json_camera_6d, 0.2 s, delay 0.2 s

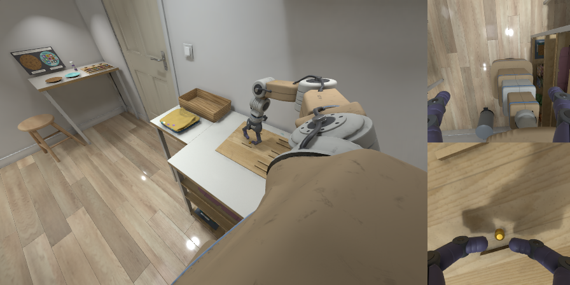R 204 -8 797, 0 70 71, 54 60 -59, 24, tips 0 -21 130, 0 20 130. L -373 92 151, 0 71 71, 64 -54 54, 126, tips 0 75 146, 0 -74 147. Base. Head -50 45. Camera 583, 0 -70 -71
{"right": {"position": [0.204, -0.008, 0.797], "rotation": [0.843, -0.382, 0.379, 0.538, 0.598, -0.595], "gripper": 0.024, "thumb": [0.000, -0.021, 0.130], "index": [0.000, 0.020, 0.130]}, "left": {"position": [-0.373, 0.092, 0.151], "rotation": [-0.767, -0.455, 0.453, 0.642, -0.543, 0.541], "gripper": 0.126, "thumb": [0.000, 0.075, 0.146], "index": [0.000, -0.074, 0.147]}, "base": [0.000, 0.000, 0.000], "head": [-0.874, 0.785]}

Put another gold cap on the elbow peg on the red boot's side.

{"right": {"position": [0.203, 0.006, 0.810], "rotation": [0.843, -0.382, 0.379, 0.538, 0.598, -0.594], "gripper": 0.024, "thumb": [0.000, -0.021, 0.130], "index": [0.000, 0.020, 0.130]}, "left": {"position": [-0.373, 0.092, 0.151], "rotation": [-0.767, -0.455, 0.453, 0.642, -0.542, 0.542], "gripper": 0.126, "thumb": [0.000, 0.075, 0.146], "index": [0.000, -0.074, 0.147]}, "base": [0.000, 0.000, 0.000], "head": [-0.871, 0.785]}
